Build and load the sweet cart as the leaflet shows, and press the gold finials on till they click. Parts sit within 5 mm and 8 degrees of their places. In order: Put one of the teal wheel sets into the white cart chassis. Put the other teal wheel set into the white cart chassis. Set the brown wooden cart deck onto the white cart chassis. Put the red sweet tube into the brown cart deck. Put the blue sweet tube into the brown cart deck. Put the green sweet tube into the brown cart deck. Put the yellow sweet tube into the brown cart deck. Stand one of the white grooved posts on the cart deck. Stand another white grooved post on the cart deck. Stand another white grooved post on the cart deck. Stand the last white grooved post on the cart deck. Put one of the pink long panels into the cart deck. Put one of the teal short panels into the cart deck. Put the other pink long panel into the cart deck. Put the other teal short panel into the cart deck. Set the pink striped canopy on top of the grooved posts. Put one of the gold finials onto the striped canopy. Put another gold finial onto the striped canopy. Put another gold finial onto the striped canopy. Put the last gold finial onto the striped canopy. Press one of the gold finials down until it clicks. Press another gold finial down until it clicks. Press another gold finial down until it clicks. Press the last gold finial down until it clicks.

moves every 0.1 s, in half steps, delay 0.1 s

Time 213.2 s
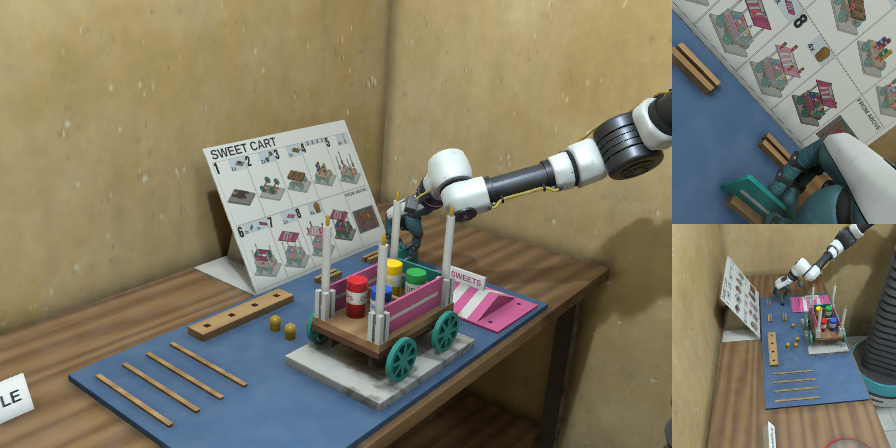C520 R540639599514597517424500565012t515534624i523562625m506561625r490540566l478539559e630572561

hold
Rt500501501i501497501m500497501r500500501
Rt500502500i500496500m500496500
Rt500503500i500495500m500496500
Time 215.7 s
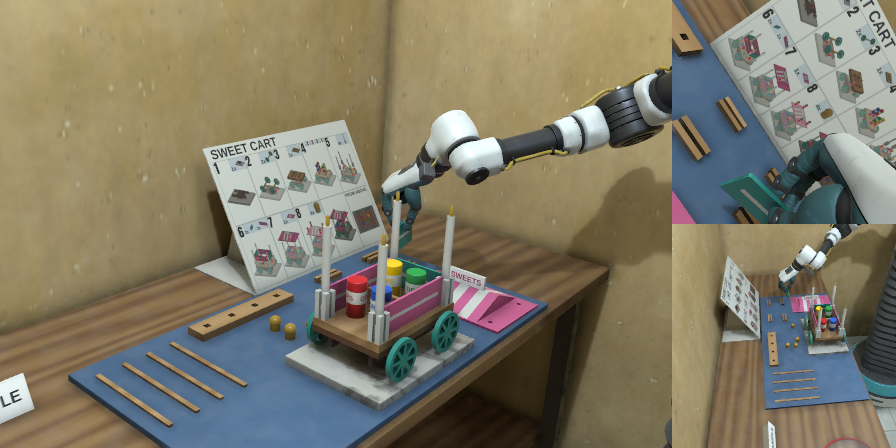C520 R535620584513597519409505540000t515540624i523554625m506554625r490542556l478541551e632560572

R458428405497470493500
R458430405497470493500
R456430409497472493500
R454430406499472496500
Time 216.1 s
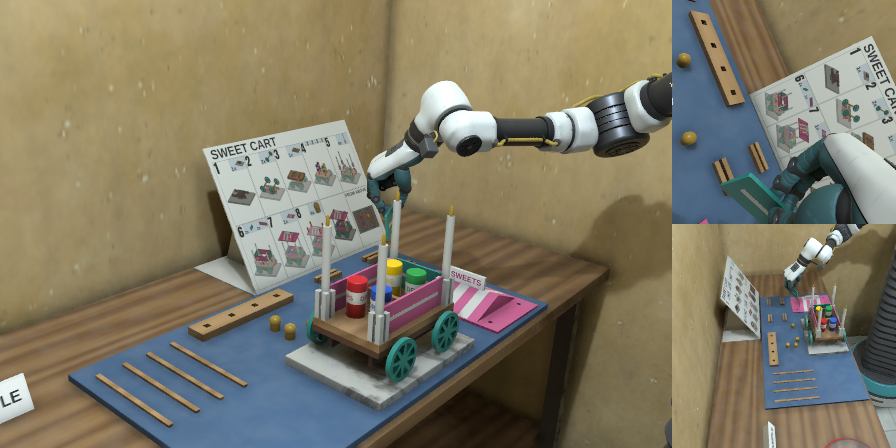C520 R527606565513597520403509520000t515540624i523554625m506554625r490542556l478541551e625564566

R452430406499472496500
R454434406499472494500
R452434406499472494500
R452438406501472494500
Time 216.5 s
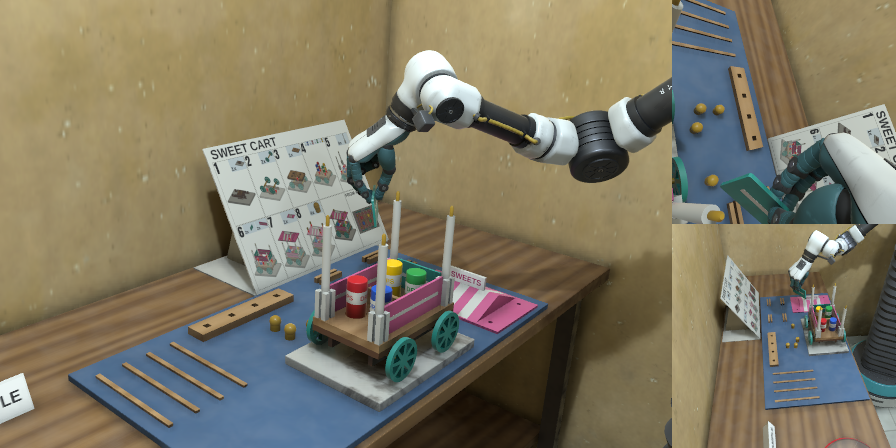C520 R517593547513597522401513501000t515540624i523554625m506554625r490542556l478541551e611570550

R452440406501470496500
R453442404501470496500
R455444404501470496500
R454450406501470494500
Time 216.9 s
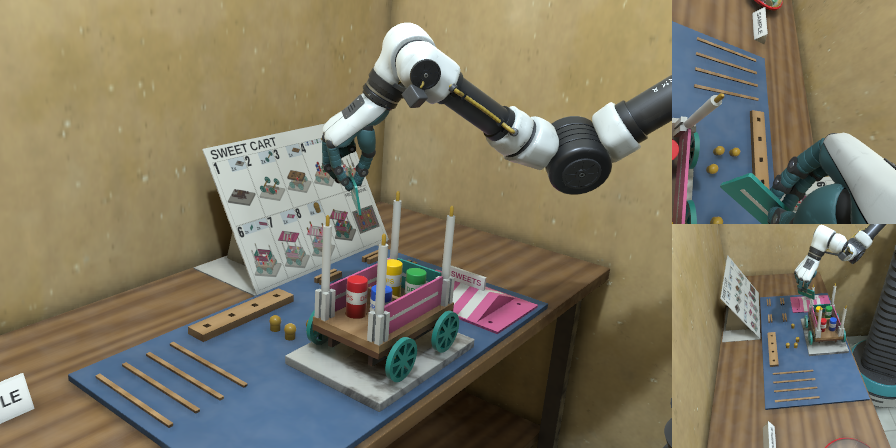C520 R507582529512596525403516482000t515540624i523554625m506554625r490542556l478541551e596569529

R459456411501472494500
R466466421503474496500
R471474427502476498500
R475482434502476498500
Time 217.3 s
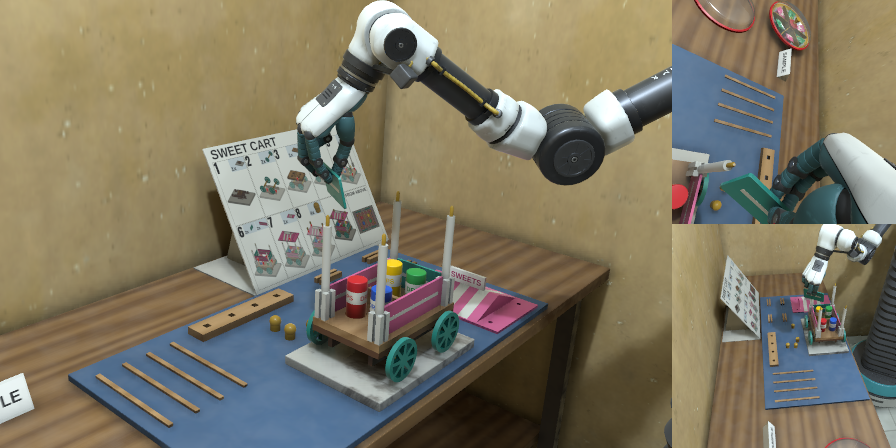C520 R499575512510595528409520464000t515540624i523554625m506554625r490542556l478541551e586560511

R479490439501478496500
R483496440501478496500
R486506443503476496500
R492516444502474498500
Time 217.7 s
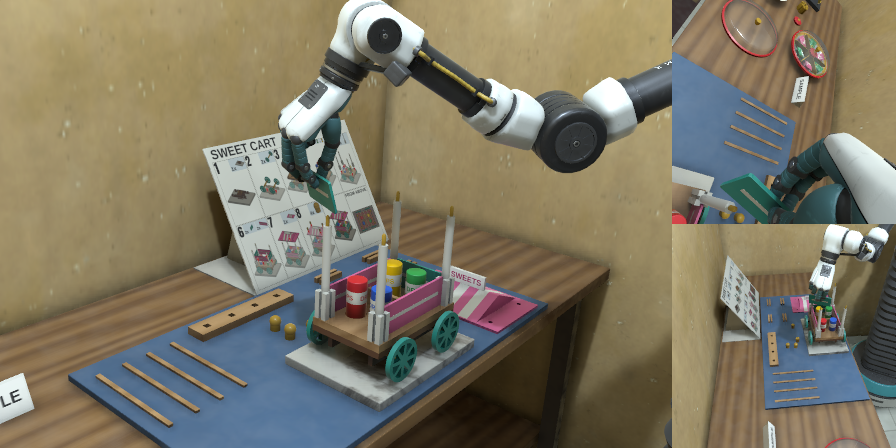C520 R494574500508595530416523450000t515540624i523554625m506554625r490542556l478541551e582553501

R500530447503476496500
R506538454502478498500
R513550462502478498500
R520560471502480498500
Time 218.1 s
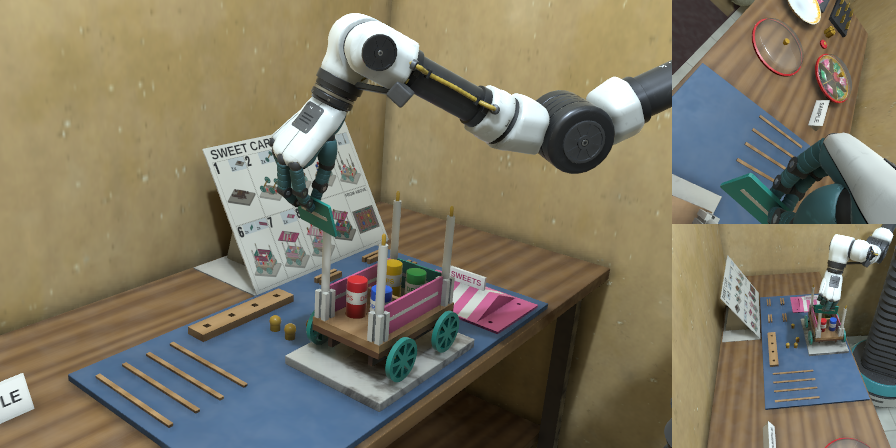C520 R494580491505594533426526438000t515540624i523554625m506554625r490542556l478541551e582552495

R526568478503482496500
R533576486502484498500
R536580490500484498500
R538578495500486498500
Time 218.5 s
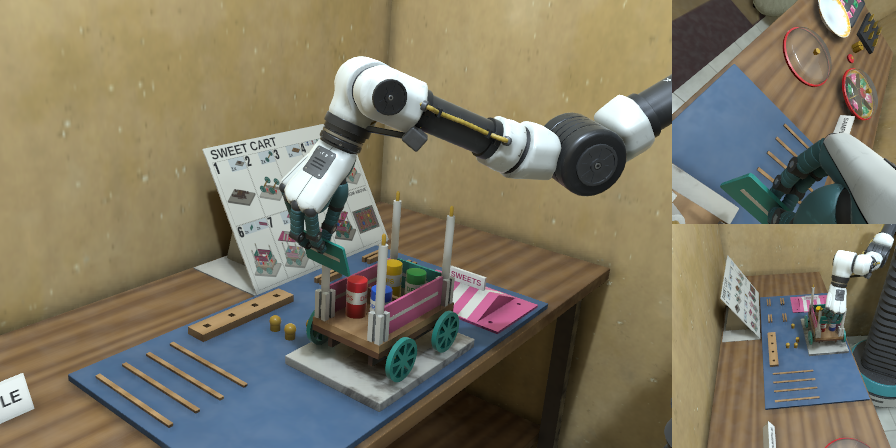C520 R498595487502593535435528430000t515540624i523554625m506554625r490542556l478541551e586559494

R531556500
R518528499502496500500
R506504499
hold
